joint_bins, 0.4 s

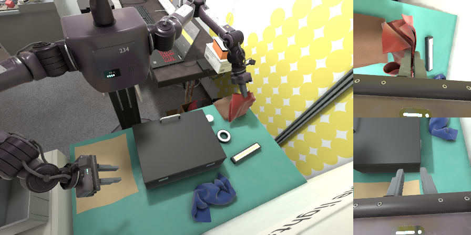R joints 108 62 -108 104 -48 36 60, 506 -142 252, 5 70 -71, 100 -8 0, 30. L joints 79 127 -89 120 -43 -3 168, 353 569 190, 59 15 -79, 81 -13 58, 4. Torso joints 712. Base. Camera 743 -65 848, -50 30 -82, 44 90 6

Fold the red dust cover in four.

127 128 128 128 129 127 128 70 119 100 154 113 79 128 113 0 130 128 128 128
